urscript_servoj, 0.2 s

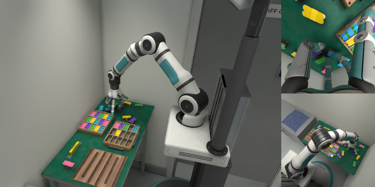R joints 28 44 95 -2 41 -18, 561 -276 65, 0 -2 -100, 99 -16 0, 39, tips 0 -27 146, 109 -35 133, 16 23 146, -16 22 147, -112 -36 130. Torso joints 684. Base. Camera 144 918 917, 17 -84 -51, -97 -22 4
servoj([0.4965, 0.7600, 1.6569, -0.0300, 0.7165, -0.3105])
rq_move(192)
set_thumb([0.000, -0.027, 0.146])
set_index([0.109, -0.035, 0.133])
set_middle([0.016, 0.023, 0.146])
set_ring([-0.016, 0.022, 0.147])
set_little([-0.112, -0.036, 0.130])
set_torso([0.684])
set_base([0.000, 0.000, 0.0000])

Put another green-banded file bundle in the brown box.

servoj([0.5491, 0.8391, 1.5064, -0.0148, 0.7850, -0.3582])
set_index([0.111, -0.036, 0.131])
set_middle([0.016, 0.022, 0.146])
set_little([-0.113, -0.037, 0.129])
set_base([0.000, 0.000, -0.0001])
